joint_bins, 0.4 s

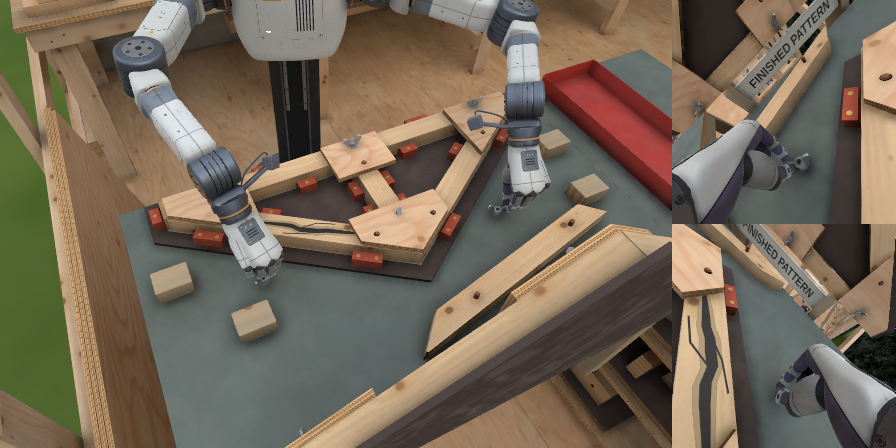R joints 91 16 -95 48 96 -50 -3, 760 -70 25, 0 0 -100, 82 57 0, 0, tips 15 38 124, 17 51 126, 6 45 63, -10 42 56, -22 41 51. L joints 76 65 -72 85 68 -61 27, 641 439 26, 0 0 -100, -100 -9 0, 0, tips 14 -41 124, 17 -54 125, 7 -45 62, -10 -43 55, -22 -42 51. Torso joints 601. Camera 1254 7 817, -60 6 -80, 9 100 1

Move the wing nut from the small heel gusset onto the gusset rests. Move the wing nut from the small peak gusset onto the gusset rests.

125 128 128 127 127 130 127 0 128 128 128 128 128 128 128 128 128 128 128 128 128 128 128 125 128 127 127 127 131 128 1 128 128 128 128 128 128 128 128 128 128 128 128 128 128 128 128
